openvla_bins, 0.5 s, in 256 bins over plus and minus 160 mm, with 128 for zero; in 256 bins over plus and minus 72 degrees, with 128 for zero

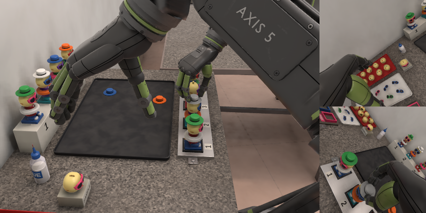R 96 -34 830, -1 85 53, -90 23 -37, 26, tips 15 26 124, 24 67 125, 7 67 125, -10 42 56, -22 42 51. L -73 4 419, 0 84 54, 100 4 -7, 96, tips 15 12 123, 21 -106 124, 4 -106 125, -13 -107 122, -28 -104 102. Base. Camera 530, 0 -84 -54

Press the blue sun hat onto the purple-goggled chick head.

94 100 140 128 130 129 89 128 128 128 128 129 129 128 129 128 128 127 133 128 127 132 128 128 128 128 128 128 255 128 128 128 128 128 128 128 128 128 128 128 128 128 128 128 128 128 128
